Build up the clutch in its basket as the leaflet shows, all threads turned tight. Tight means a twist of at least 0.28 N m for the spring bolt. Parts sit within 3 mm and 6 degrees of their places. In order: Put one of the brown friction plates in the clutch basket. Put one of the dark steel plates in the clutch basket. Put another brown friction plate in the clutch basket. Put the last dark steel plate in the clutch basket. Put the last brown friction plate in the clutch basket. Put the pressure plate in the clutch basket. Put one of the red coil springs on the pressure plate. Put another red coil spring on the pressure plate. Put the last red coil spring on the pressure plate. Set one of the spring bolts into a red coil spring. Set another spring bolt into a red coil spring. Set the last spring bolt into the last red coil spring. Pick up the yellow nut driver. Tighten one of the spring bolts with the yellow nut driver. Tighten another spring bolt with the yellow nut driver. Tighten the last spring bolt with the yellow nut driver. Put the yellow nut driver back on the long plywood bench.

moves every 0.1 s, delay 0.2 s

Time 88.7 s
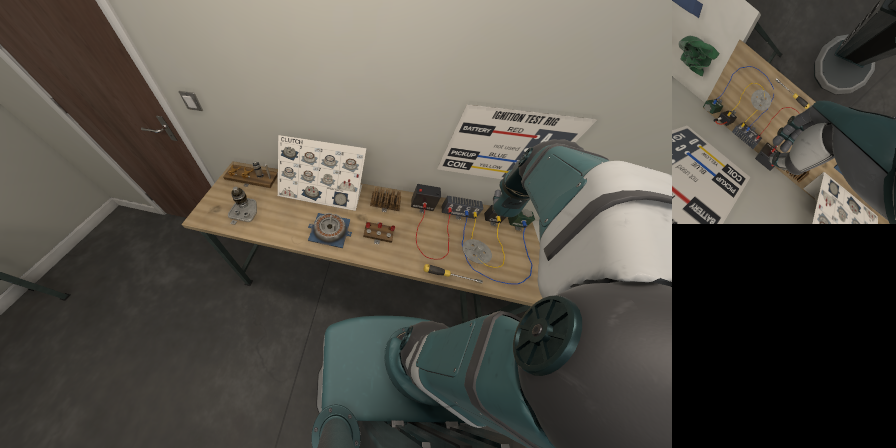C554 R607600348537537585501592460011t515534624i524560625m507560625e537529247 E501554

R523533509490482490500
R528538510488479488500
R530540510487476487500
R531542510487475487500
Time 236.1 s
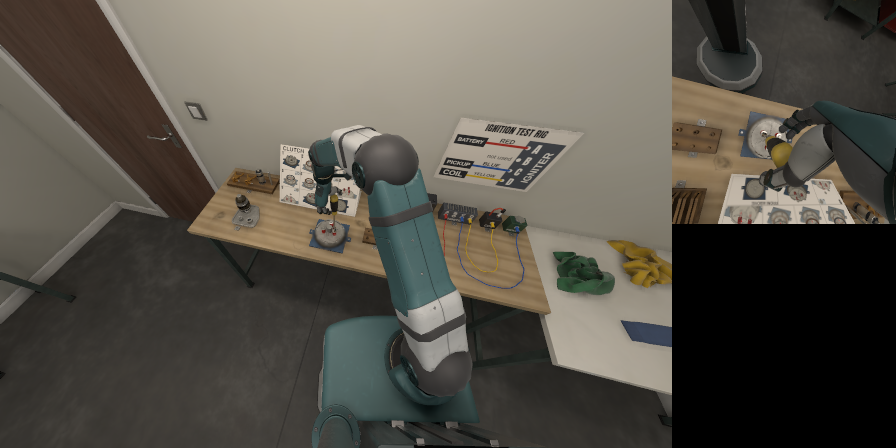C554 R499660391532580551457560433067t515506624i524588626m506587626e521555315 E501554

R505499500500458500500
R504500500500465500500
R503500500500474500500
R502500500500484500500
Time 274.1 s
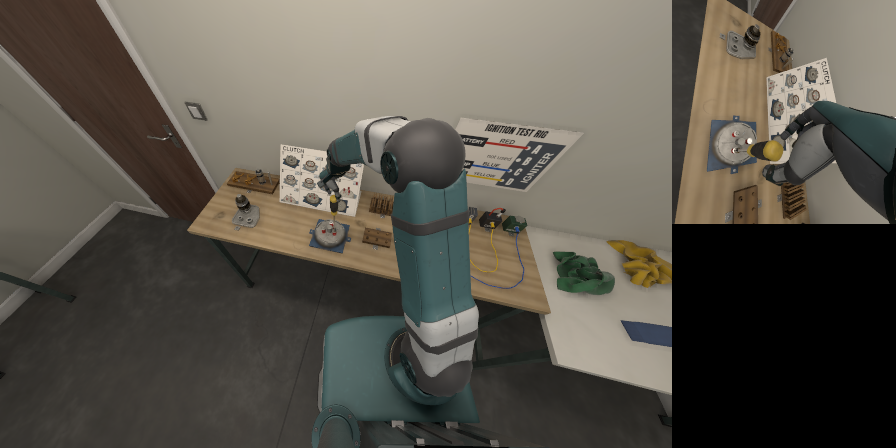C554 R499652391523597495444517581027t515518624i515575625m506543573e529543304 E501554

R501513499509497501500
R500510500505499501500
R500507500
hold
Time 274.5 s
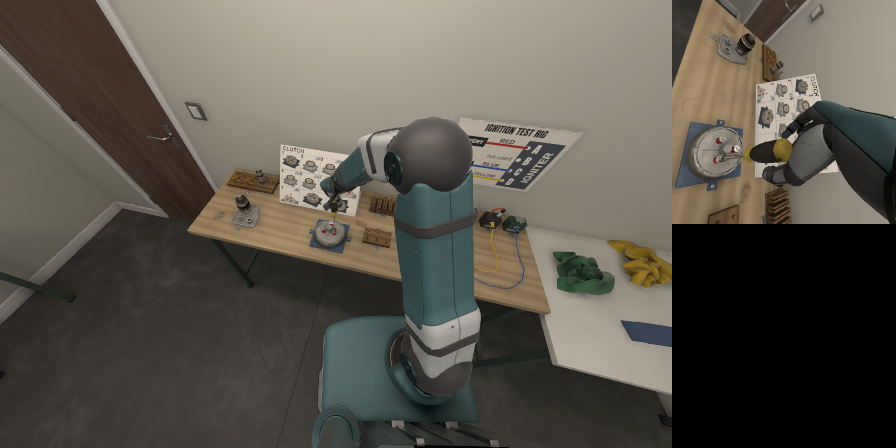C554 R499658391520597514440501580035t515513624i515581625m506543574e529544304 E501554

R500502499
hold
hold
Rt500506500i500495500
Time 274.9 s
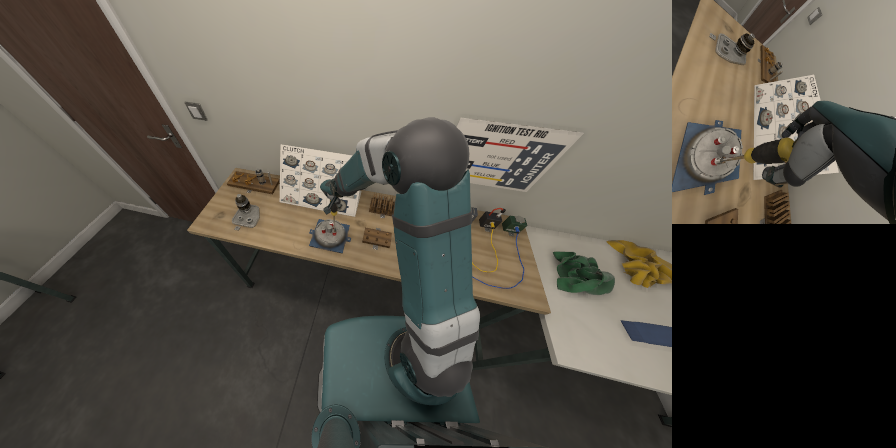C554 R499659391519597515440499580035t515513624i515581625m506543574e529544305 E501554

hold
Ri500495500
Rt500504500i500495500
Ri500495500
Rt500503500i500495500
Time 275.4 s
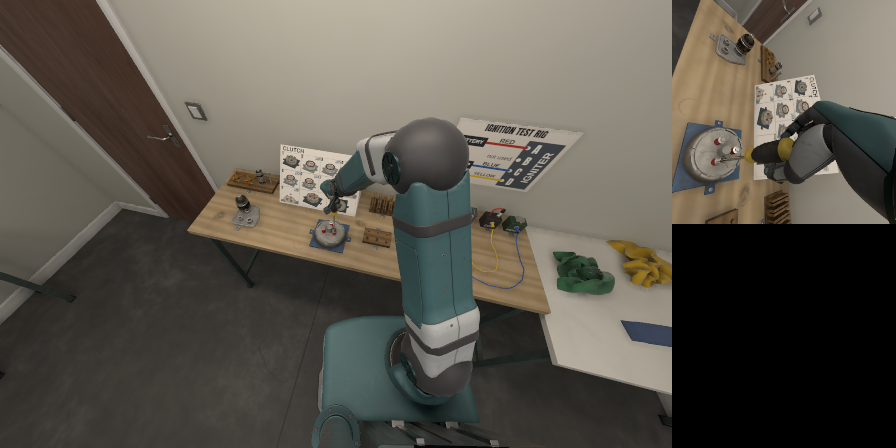C554 R499659391519597515440499580026t515519624i515575625m506543574e528544305 E501554

Rt500503500i500495500
Rt500504500i500495500
Ri500495500
Rt500504500i500495500
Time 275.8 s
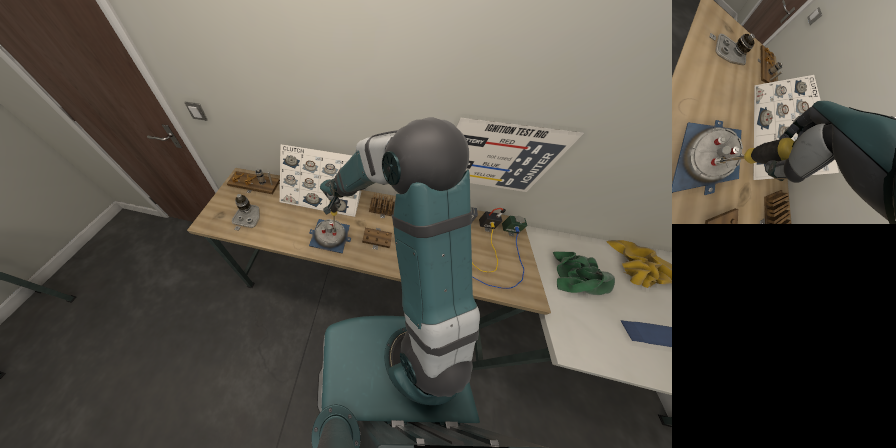C554 R499659391519597515440499580019t515522624i515569625m506543573e528544305 E501554

Rt500504500i500499500
Rt500504500i500501500
Rt500502500i500495499
Rt500507498i501488497m500500499
Rt501513496i502483495m500500497
Rt501515496i502484495m500500497
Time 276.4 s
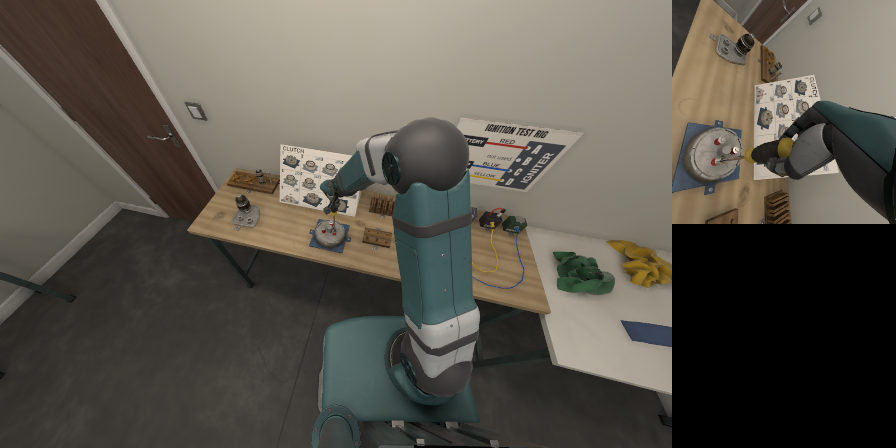C554 R499659391519597515440499580014t515526624i515567625m506543573e528544305 E501554

Rm500500497
R500500500m500500497
R500499500m500500497
R500497500t501513497i502488497m500500497
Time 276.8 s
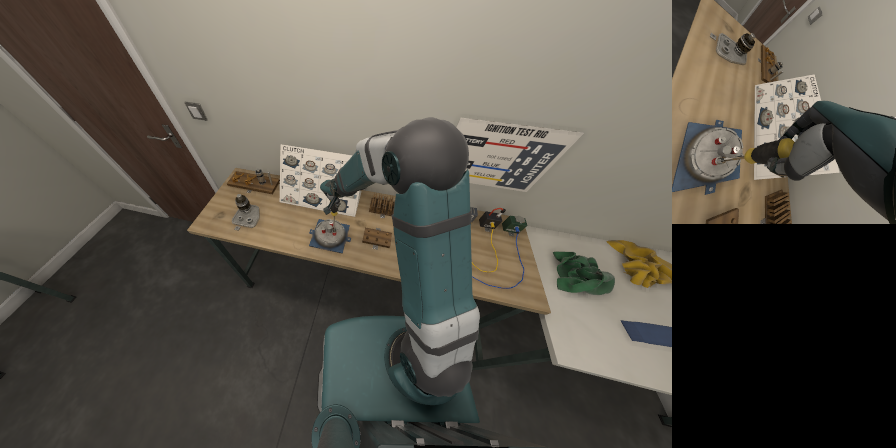C554 R499660391519597515440500580014t515526624i515565625m506543569e528544305 E501554

R500495500t501508498i501492498m500500497
R500493500t501507499i501494499m500500497
R499492501m500501498
R496493501500499500500
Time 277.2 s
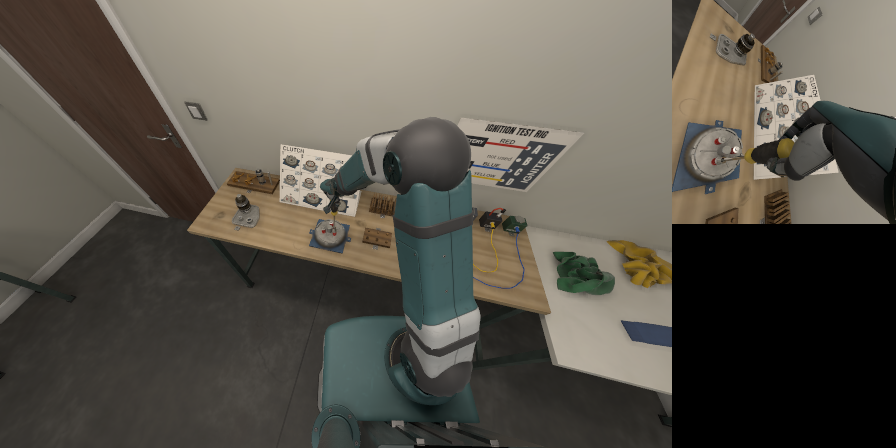C554 R499658391519597515440500580014t515525624i515566625m506543565e529543304 E501554

R493495502t500508498i501491498m500501499
R491497502500498500500t501510497i502489497m500501499
R488498503500498500500t501512497i502488497
R486499503500497500500t501513497i502487497
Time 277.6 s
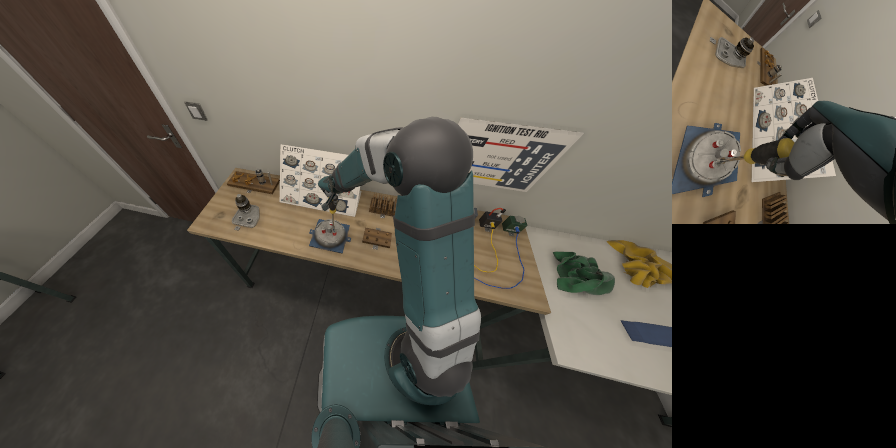C554 R496656392519597515439500579015t515526624i515566625m506545563e528543303 E501554

R485500504500497500500t501515497i502485496
R486500503500498500500t501515496
R487500503500498500500i502485495
R489500502
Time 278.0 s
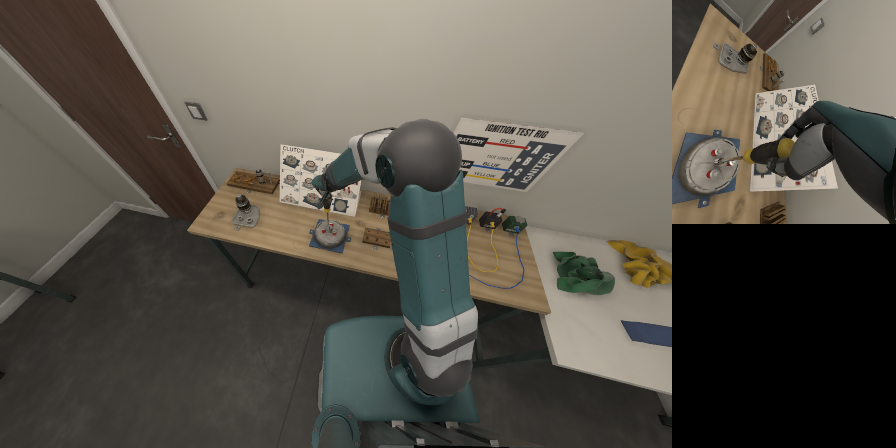C554 R490656393519597516436500577014t515526624i516565626m506545563e526544305 E501554

R491500501500499500500
R495500501
R498501501
hold
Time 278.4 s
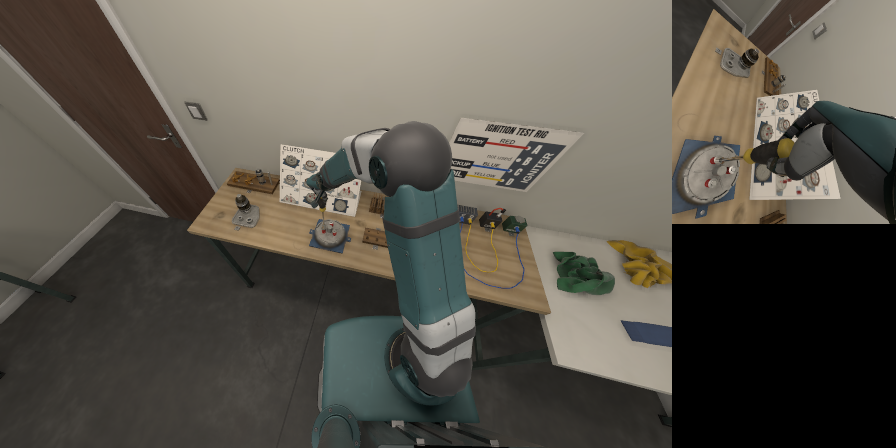C554 R486656394519597516434500575014t515526624i515565625m506545563e524545306 E501554

hold
hold
Rt502516496m499497499
hold
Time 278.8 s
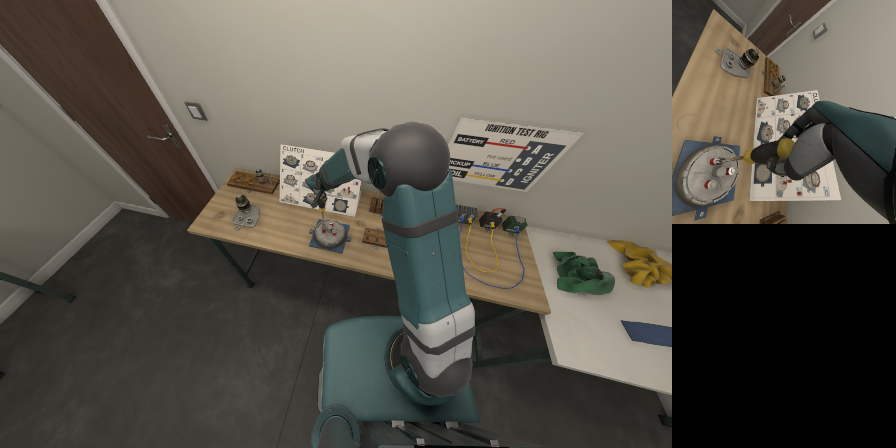C554 R486656394518597516434500575014t515526624i515565625m506545563e524546306 E501554

Rm499497500
Rm500498501
hold
Rt501516496m500499501
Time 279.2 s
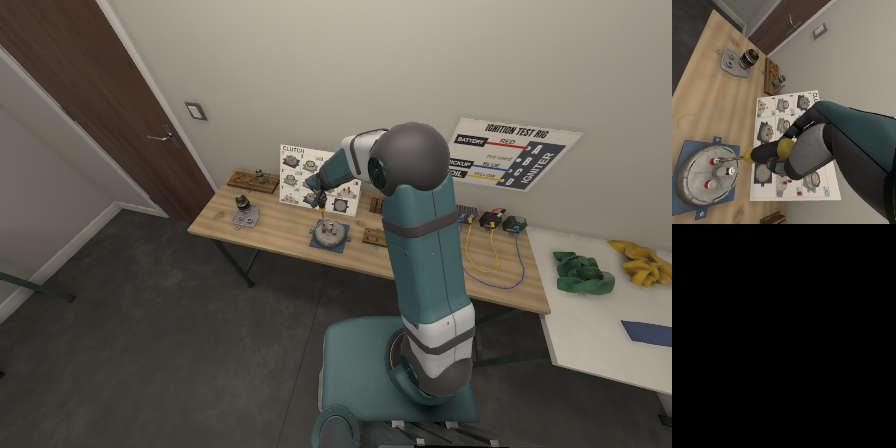C554 R486656394518597516434500575012t515526624i515565625m505541563e524546306 E501554

hold
hold
hold
hold
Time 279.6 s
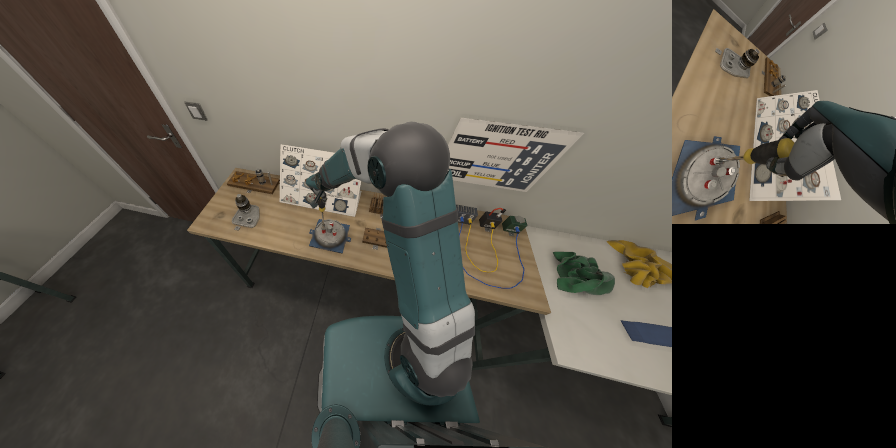C554 R486656394518597516434500575012t515526624i515565625m505540564e524546306 E501554

hold
R500500501
R500500502
R500500502
R500500502
hold
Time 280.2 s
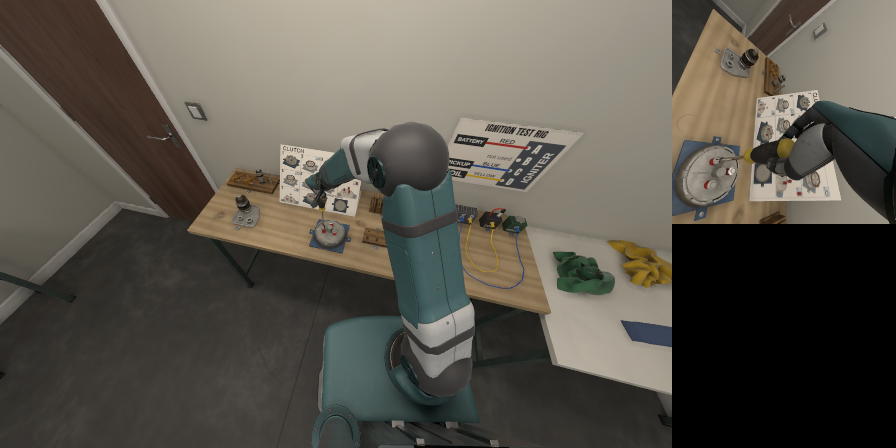C554 R486656395518597516434500575012t515526624i515565625m505540564e524546306 E501554

R500500501
R500501500
R500502500
R500503500
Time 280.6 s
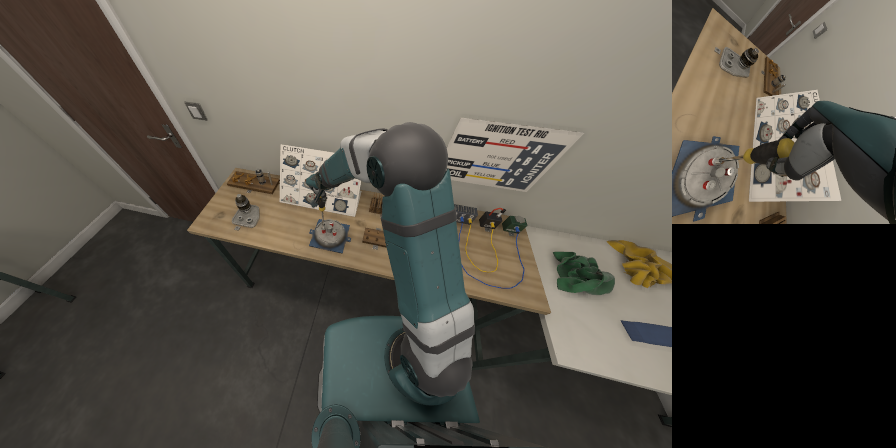C554 R486657395519597516434500576012t515526624i515565625m505540564e524546307 E501554

R500502500
hold
hold
hold
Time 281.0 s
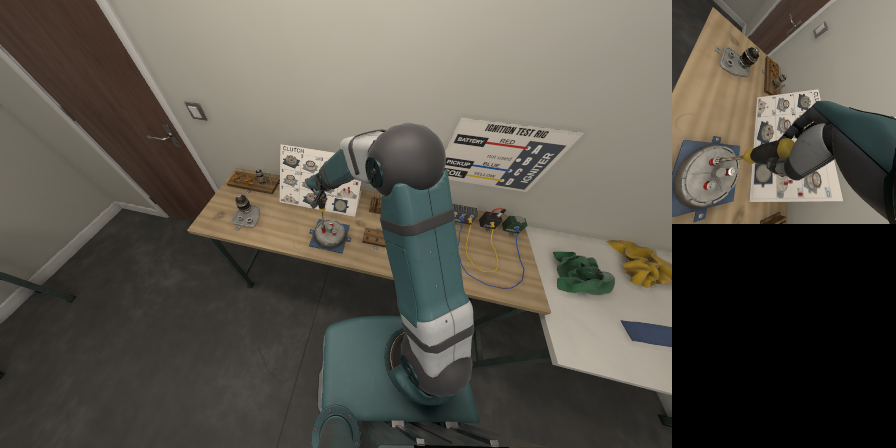C554 R486658395519597516434500575012t515526624i515565625m505540564e524547307 E501554

hold
R500499500
R500498500
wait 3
R500500501
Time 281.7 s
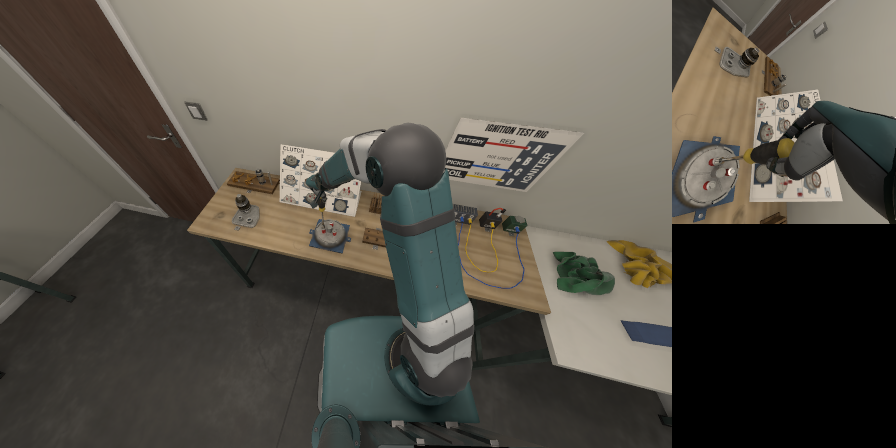C554 R486657395518597516434500575012t515526624i515565625m505540564e524547307 E501554

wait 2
R501501500
hold
R500501499
hold
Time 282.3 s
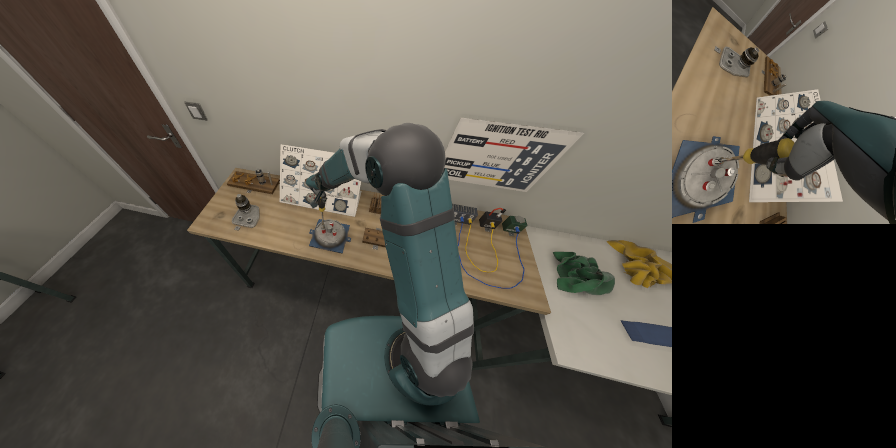C554 R486658396519597516434500576012t515526624i515565625m505540564e524547308 E501554

R500500500
hold
hold
hold
R500500500
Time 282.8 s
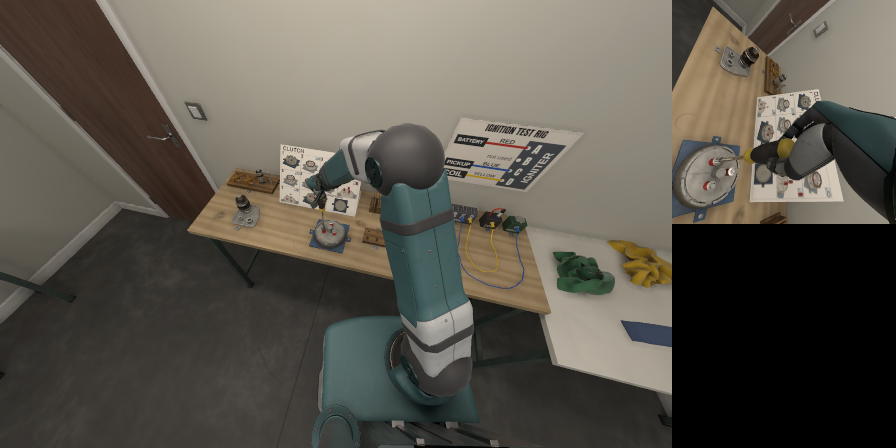C554 R486658396519597516434500576012t515526624i515565625m505540564e524547308 E501554

R500501500
R500500500499503502500
R501500500496508505500
R502500501494513508500
R502500501493517510500
R502500500494518512500
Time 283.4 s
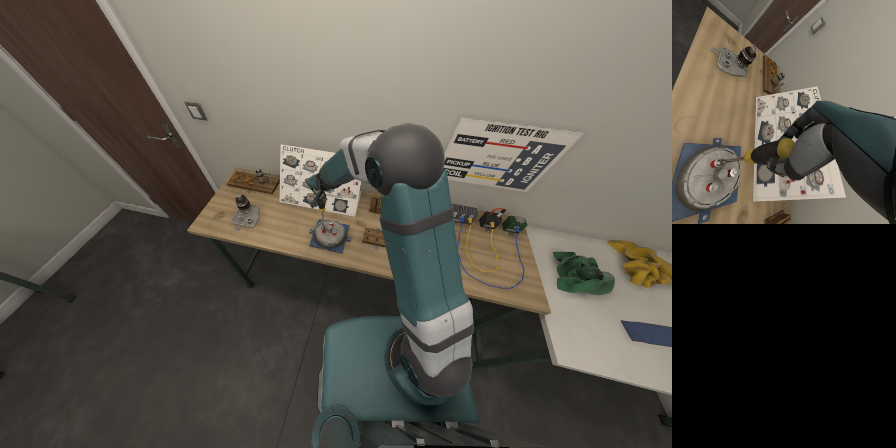C554 R486658396515598511441500581012t515526624i515565625m505540564e524547308 E501554

R502501499494519512500
R503501498495519512500
R503501498496519513500
R503501498497518513500
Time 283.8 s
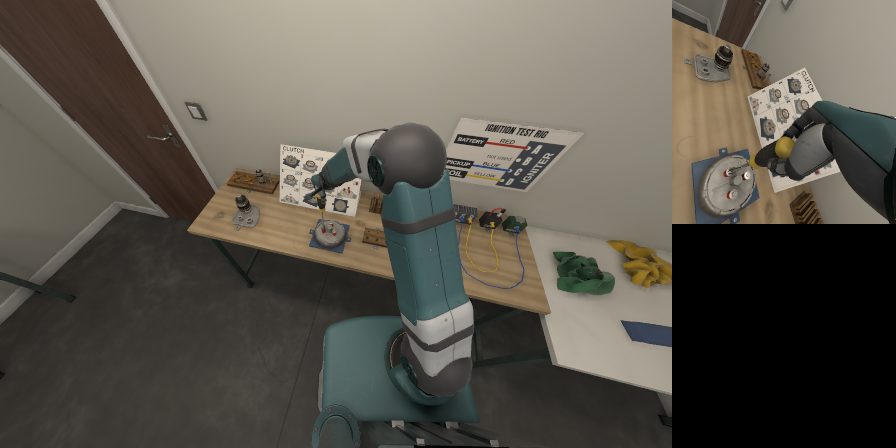C554 R486658395499600500465500594012t514526624i515565625m505540564e525547308 E501554

R503501498498518513500
R503501498498517514500
R502502499499517514500
R502502499500516514500
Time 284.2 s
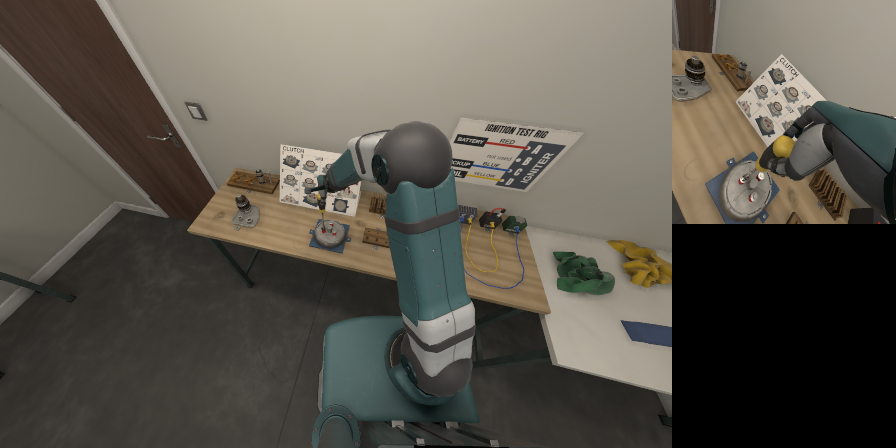C554 R487658394479598499492500600012t513526624i515565625m505540564e526546307 E501554

R502502498501515515500
R502503498502515515500
R502503498503514516500
R502503498504513516500
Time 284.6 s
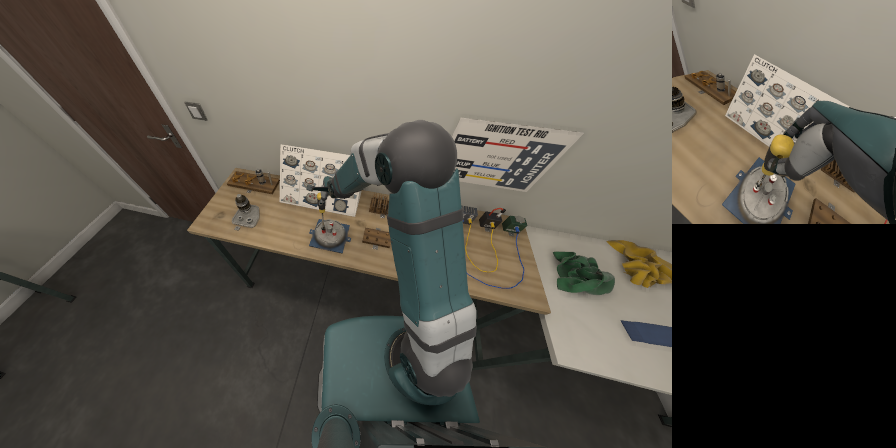C554 R487659394459591507516500599012t513526624i515565625m505540564e527546307 E501554

R502504498505513517500
R502504497507512519500
R502504497508512520500
R502505498509510519500
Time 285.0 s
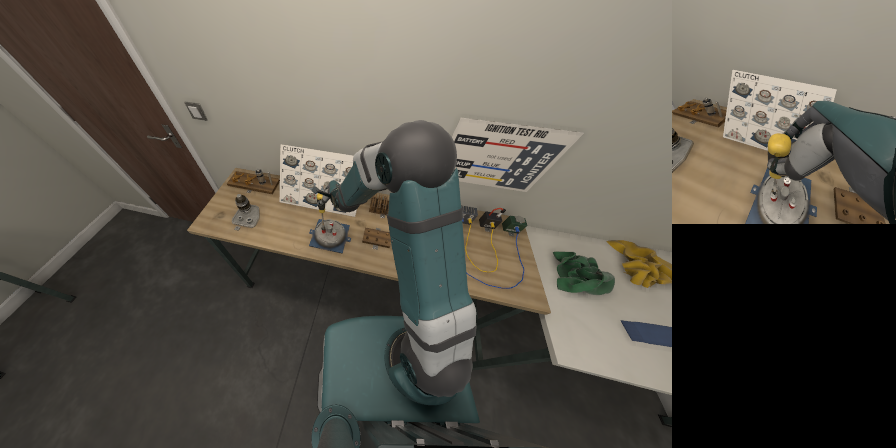C554 R487659394441577523535500594012t514526624i515565625m505540564e527547309 E501554

R502505498509508517500
R501503499504503508500
R500502500500500499500
R499502501498498495500
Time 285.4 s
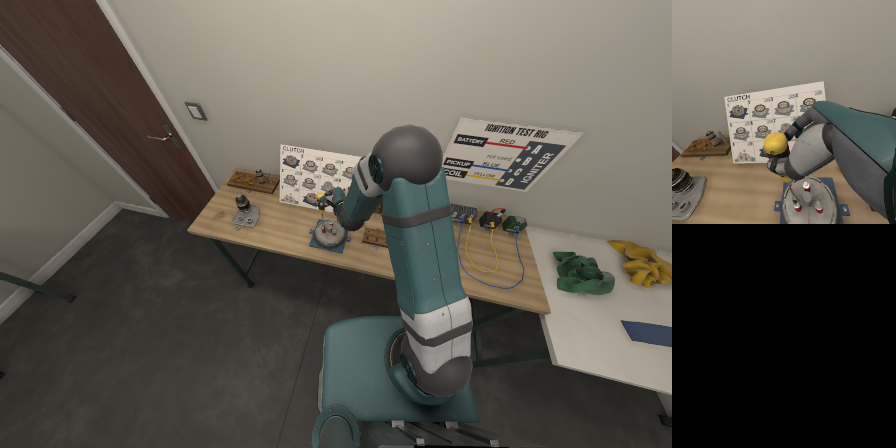C554 R488659393427556539548500588012t515526624i515565625m505540564e525551314 E501554

R499502501497498495500
R499503500498498496500
hold
hold
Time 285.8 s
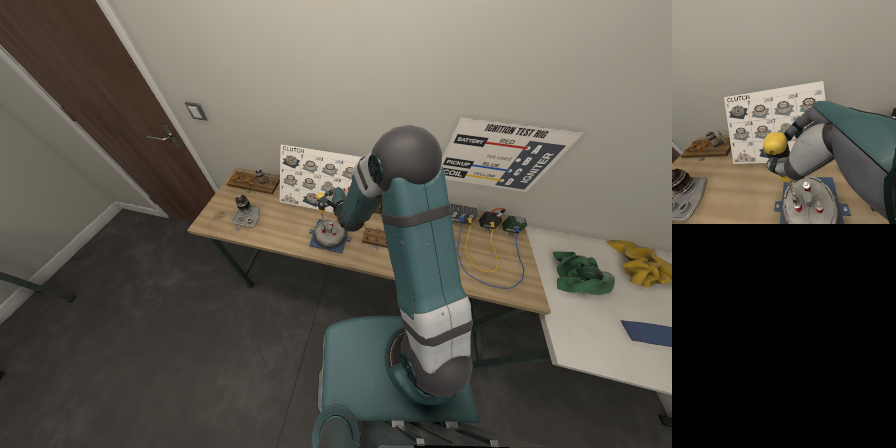C554 R488659394430561536546500589012t515526624i516565625m505540564e526550313 E501554

hold
Rt500512497i501489497
Rt500504499i500496499
Rt500499500i500501500
Rt500497500i500503500
R499502501500499499500t499495500i500505500
Rt499483500i500518500m500501505
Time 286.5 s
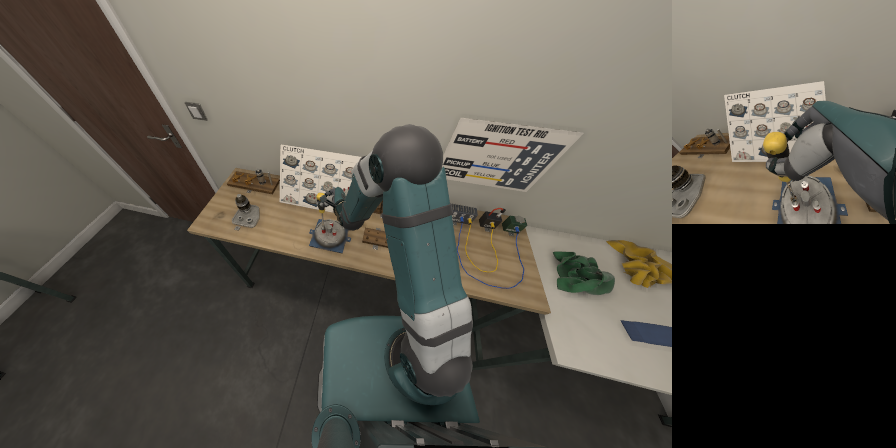C554 R488660393430562536545500589014t516524624i515566625m505540564e526550313 E501554

Rt500483500i500520500m501502507
R500499500500499498500t500488500i500514500m501502507
R500498500500496492500m500502505
R499497501500491484500m500501503
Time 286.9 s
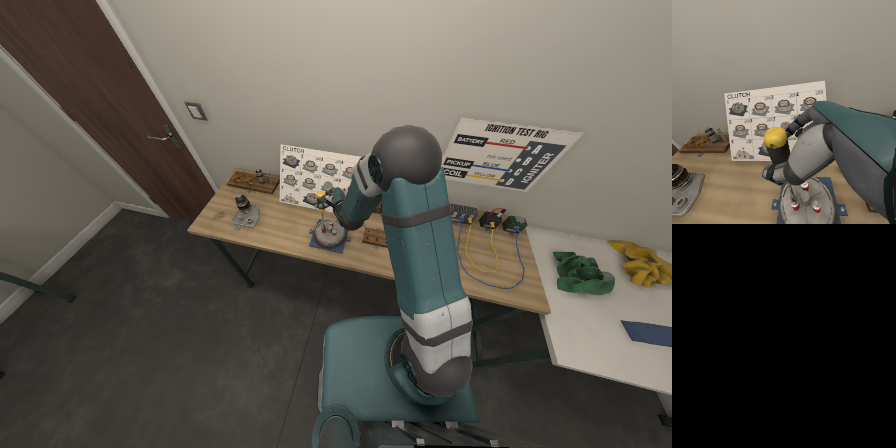C554 R487660394431563535544499590040t515509624i515585625m506542569e526550313 E501554

R497495502499485475500m500501502
R496494503496478468500
R495494504494472463500
R494496504492467461500
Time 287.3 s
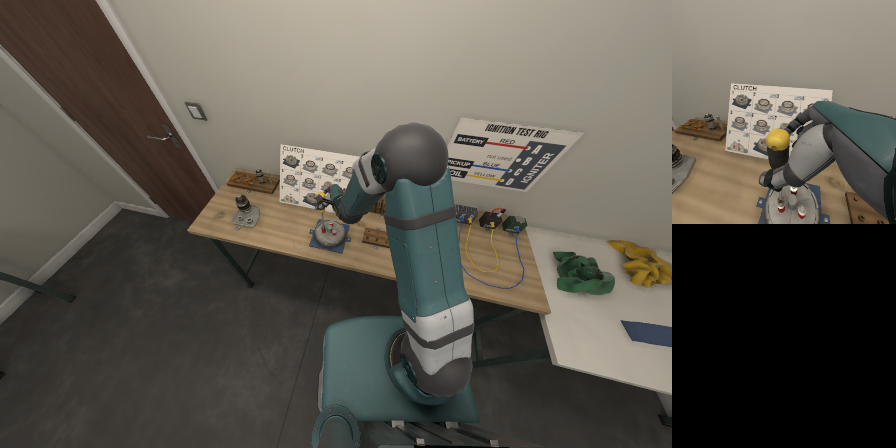C554 R487660394446581523526490596045t515506624i515587625m506543573e527547308 E501554

R493498503489462462500
R493499502487459464500
R493499502486456467500
R494498501484454471500
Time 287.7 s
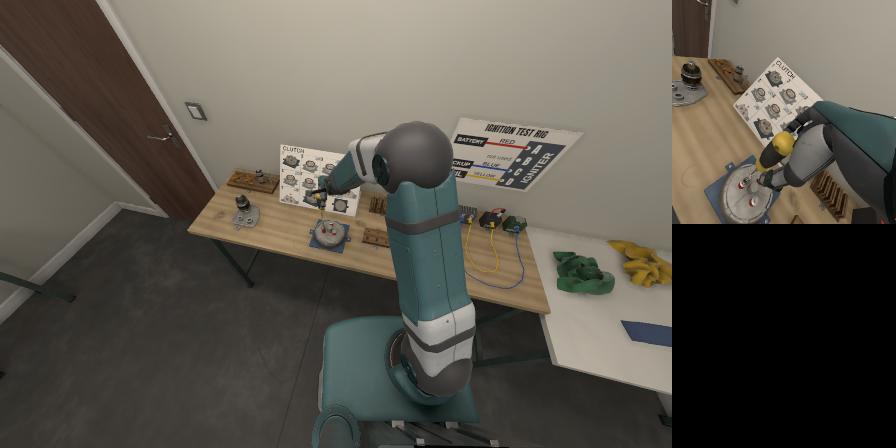C554 R486659394495600495472503596045t515506624i515587625m506543574e524548309 E501554

R494495499484452475500
R495492498484451479500
R497488497486450483500
R498486496488450487500
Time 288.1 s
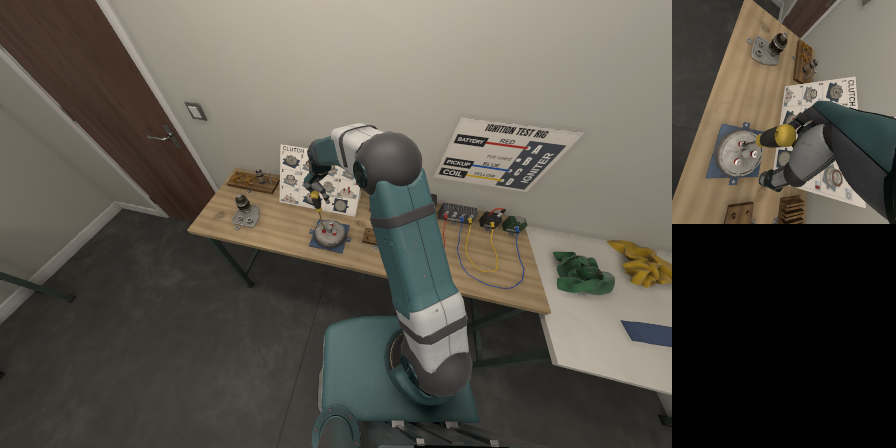C554 R486657394543590488427542553045t515506624i515587625m506544574e518558317 E501554

R500484495491450491500
R501484495493450495500
R502484495497451497500
R503487495499452499500
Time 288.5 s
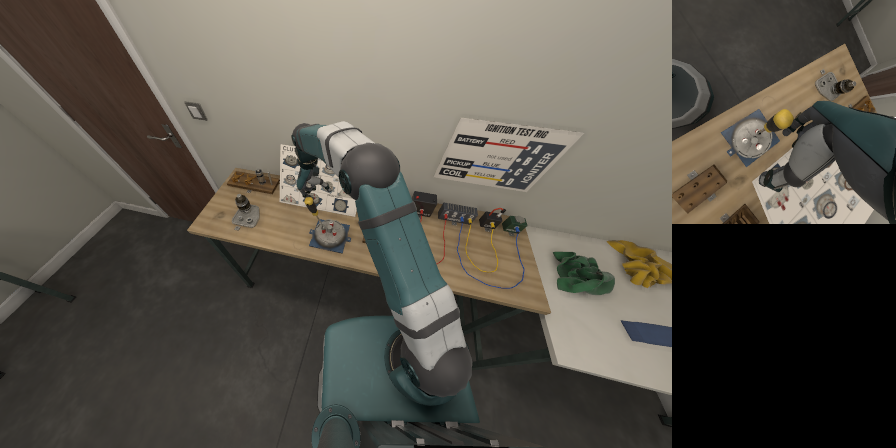C554 R486650394558580514421560485045t515506624i515587625m506544574e515561319 E501554

R504490496500452500500
R505494497500452500500
R505497498500453500500
R505499498499454499500
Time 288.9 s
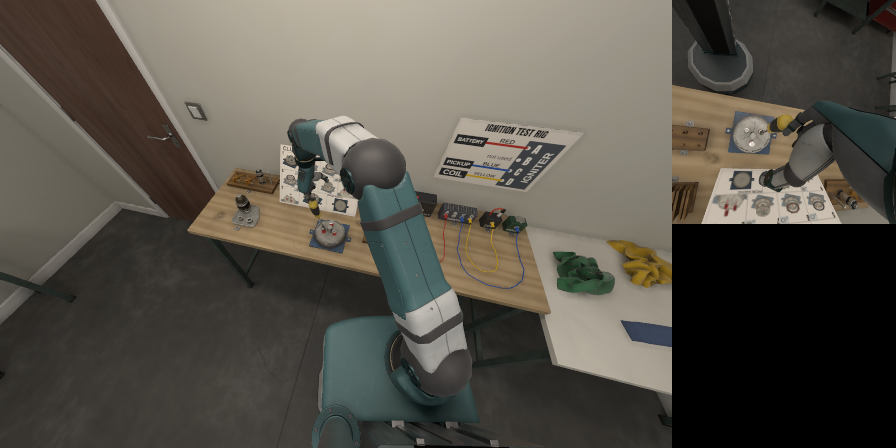C554 R486645393536580549452561436045t515506624i515587625m506544574e516555314 E501554

R505500499499457500500
R505501500500462500500
R504500500500470500500
R502500500500479500500
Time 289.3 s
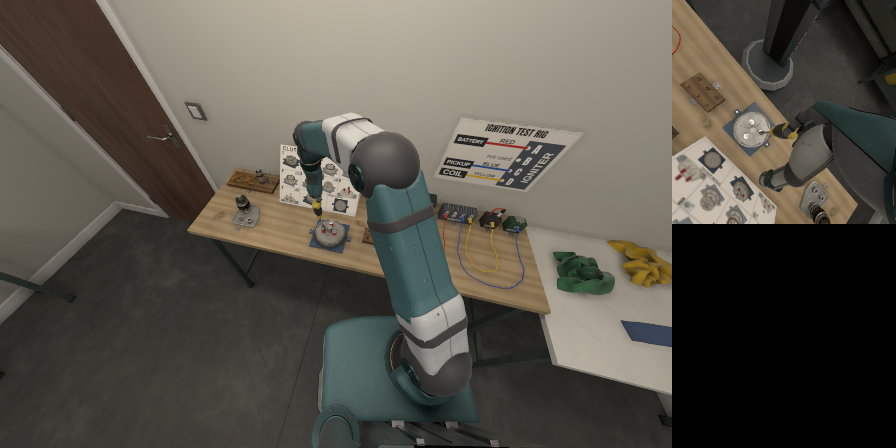C554 R487645393499580560502560420045t515506624i515587625m506544574e519551311 E501554

R501500500500489500500
hold
hold
hold
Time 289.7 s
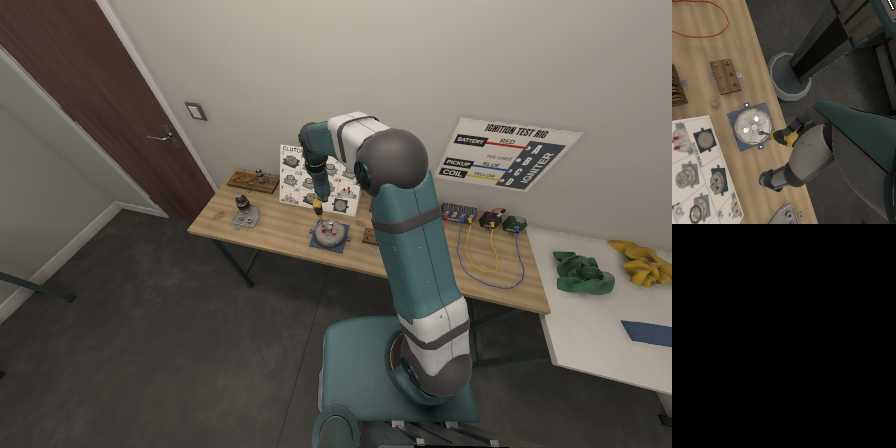C554 R487645393483580558523560424045t515506624i515587625m506544574e520550310 E501554

Rt500498500i501503500m500500504
Rt500493501i503509501m499502521
Rt500487500i506514500m499522542
Rt500485499i506513499m500555544
Rt500490498i505508498m501553527
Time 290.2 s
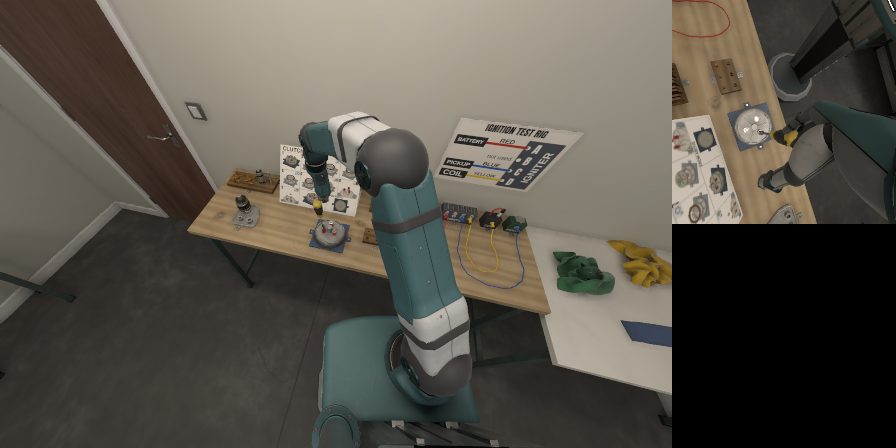C554 R487645393483580558523560423059t515498625i518598626m505547599e520550310 E501554

Rm501536508
Rm501518499
Rm501508499
R500499500
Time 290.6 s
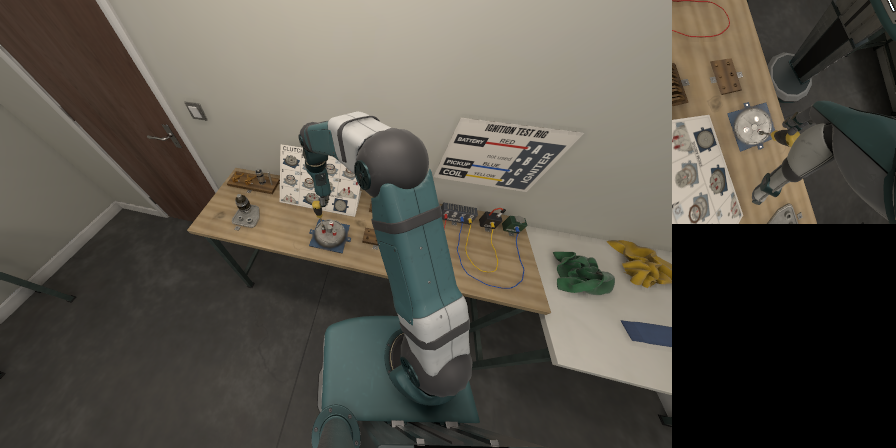C554 R487645393483580558523560423096t515488623i523602625m506602626e520550310 E501554

R500496500m500501500
R500493500
R500492500
R500493500
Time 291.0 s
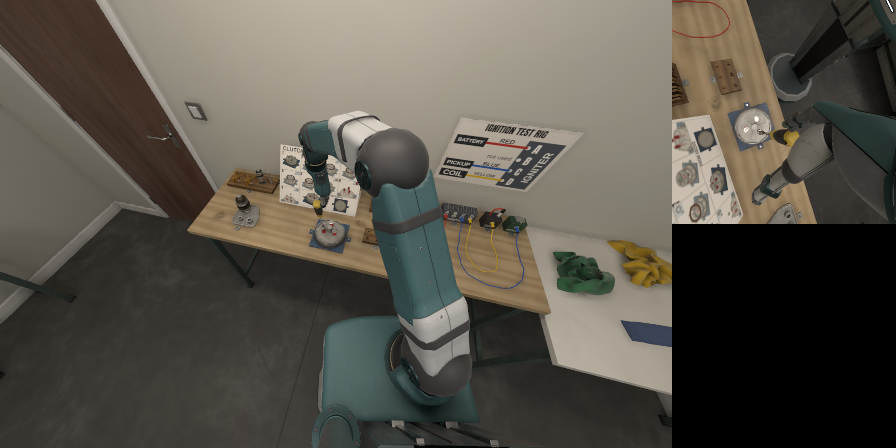C554 R487643393483580558523560424096t515488623i523602626m507606625e520550310 E501554

R500496500
hold
hold
R500497500501508500500t500505501i501497500m500494500
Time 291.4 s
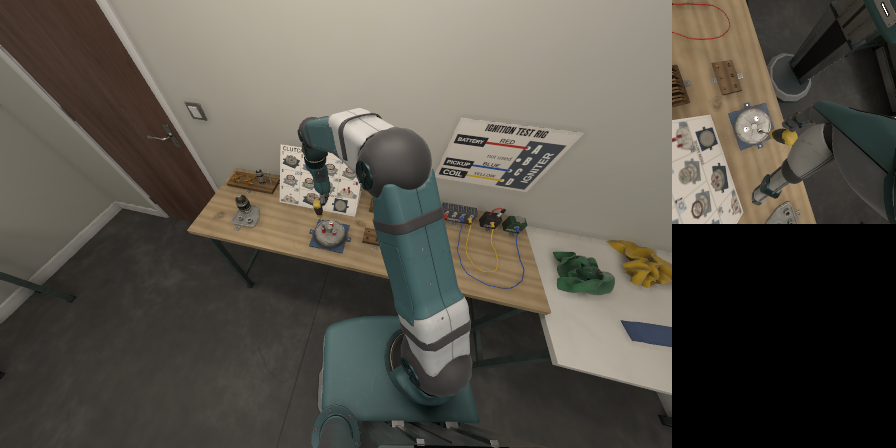C554 R487641393483580558523560423096t515488623i523602626m507606625e521549309 E501554

R499495499502517501500t500511501i501490500m500488500
R497496499504526502500t500515501m500488500
R496500499505534504500t500512500i500495498m500488500
R496501499505540506500t500504500i500500499m500495500
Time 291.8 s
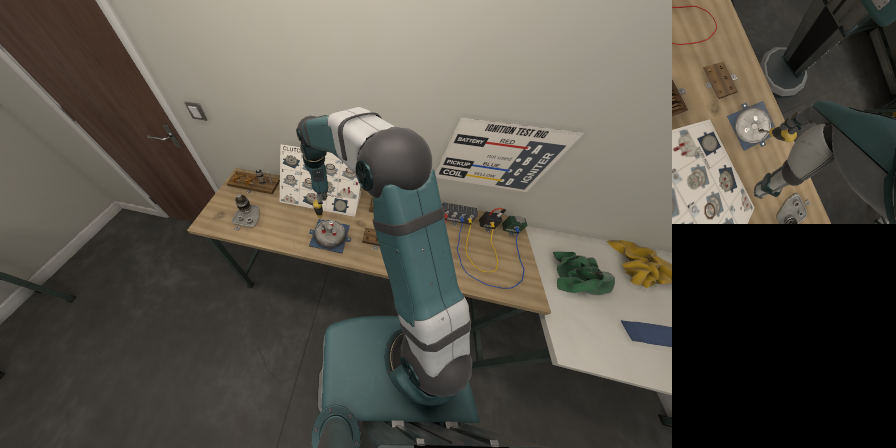C554 R487640393496578563503563422080t515499625i524592626m506595625e520549308 E501554

R496501500506543508500t500503500i500496500m500495500
R496501501506545510500t500504500i500498500m500499500
R497501501506546512500t500510500i500496500m500497500
R497501502506546515500t500502500i500499500
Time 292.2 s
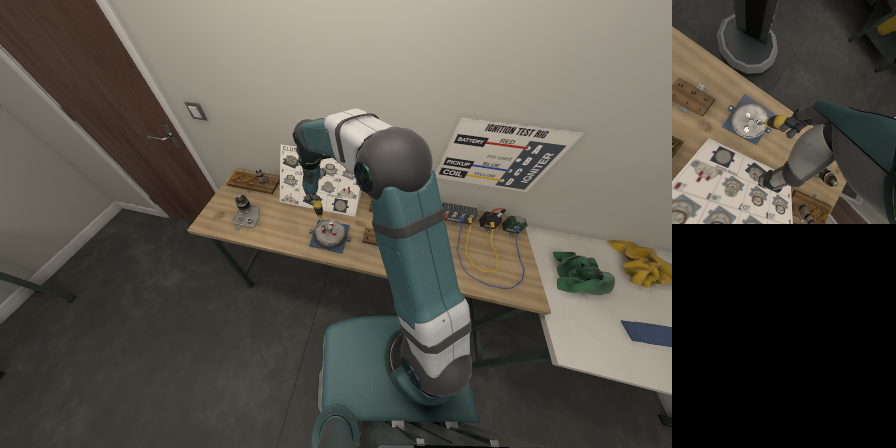C554 R486640393527574562451566443068t515506624i524589626m506589625e520548307 E501554

R498500502506546517500t500498500i500499500m500499500
R498499502505545519500
R499499502504545520500
R500500502503545522500
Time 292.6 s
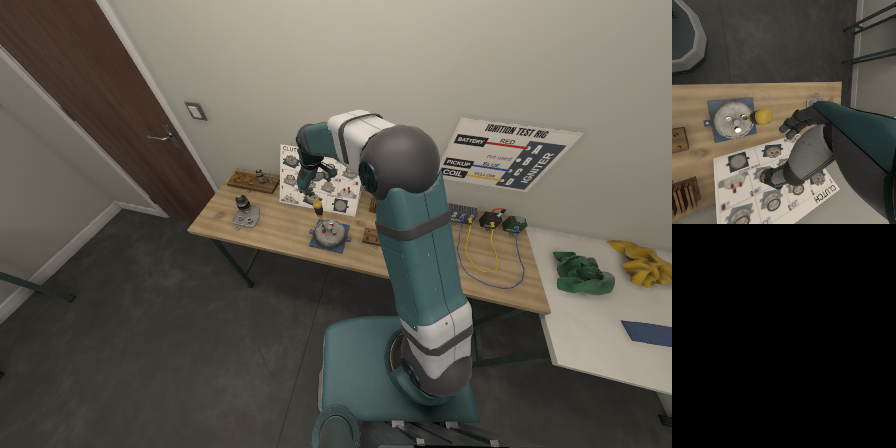C554 R486641394545579542414551496065t515508625i524588625m506587625e522545304 E501554

R500499503502544523500t500499500
R501499503501543524500
R503499502500543526500
R504500502498540525500
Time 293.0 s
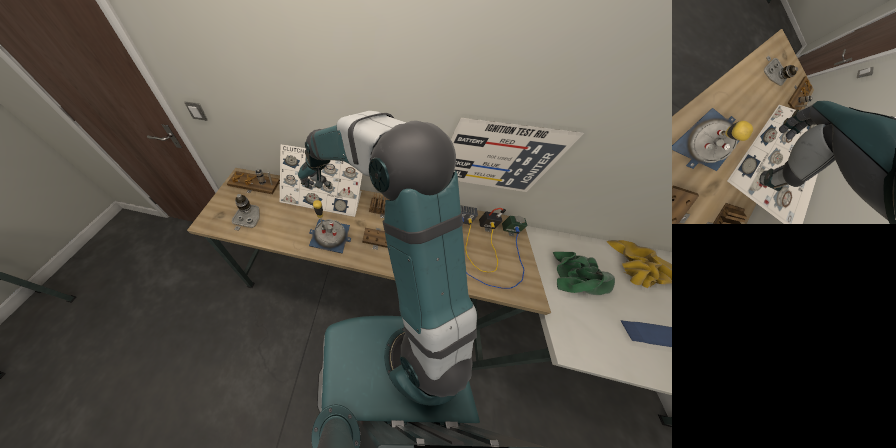C554 R486641394535592516419521555066t515507625i524588625m506587625e525543302 E501554

R504500501497536523500
R503500501497528519500
R502500501498520514500
R502500500499510507500
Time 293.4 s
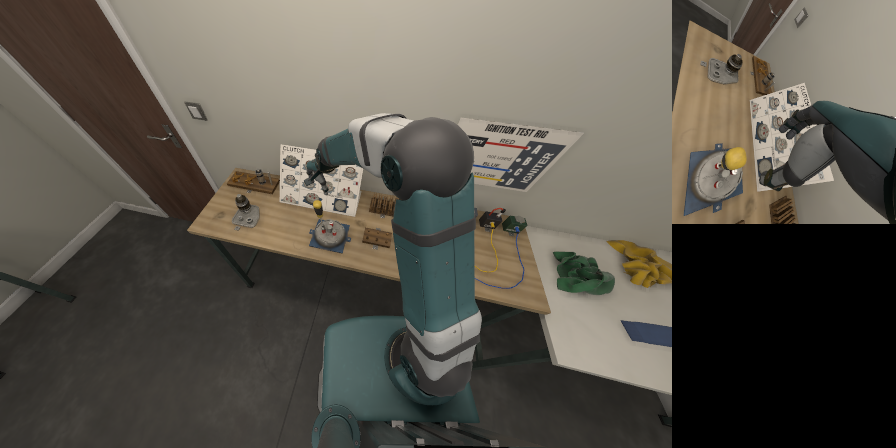C554 R486641394506600501455502589066t515507625i524588625m506587625e528541300 E501554

R501500500500503502500
hold
hold
hold
R498502492503496499500
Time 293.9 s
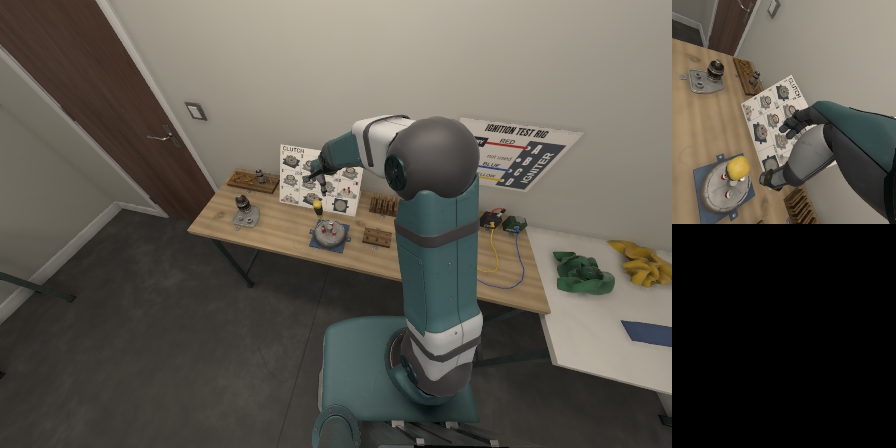C554 R487641394500600500463500593066t515507625i524588625m506587625e528541300 E501554

R495504484506492497500
R493505477508489496500
R492507476509488496500
R494512480508489496500
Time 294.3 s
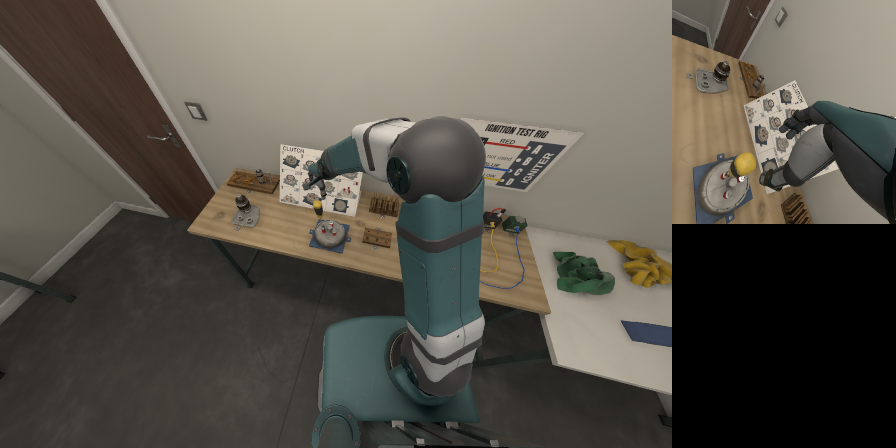C554 R485643389503600508453494588066t515507625i524588625m506587625e528539296 E501554

R495518487506492497500
R498522495503496499500
R499524501501499500500
R500522503
